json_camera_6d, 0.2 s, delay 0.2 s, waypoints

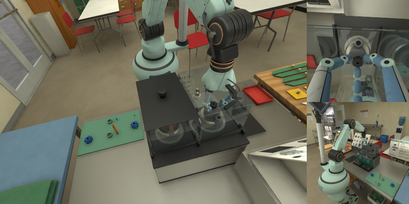R 212 4 528, 14 70 70, -95 -10 29, 34, tips 0 -25 147, 22 12 147, -22 12 146. Base. Camera 1418, -15 -70 -70
{"arm": {"position": [0.212, 0.004, 0.528], "rotation": [-0.276, 0.710, -0.648, -0.950, -0.100, 0.294], "gripper": 0.034, "thumb": [0.000, -0.025, 0.147], "index": [0.022, 0.012, 0.147], "middle": [-0.022, 0.012, 0.146]}, "base": [0.000, 0.000, 0.000]}

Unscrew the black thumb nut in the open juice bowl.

{"arm": {"position": [0.212, 0.004, 0.528], "rotation": [-0.793, 0.507, -0.339, -0.593, -0.509, 0.625], "gripper": 0.034, "thumb": [0.000, -0.025, 0.147], "index": [0.021, 0.011, 0.146], "middle": [-0.022, 0.012, 0.146]}, "base": [0.000, 0.000, 0.000]}
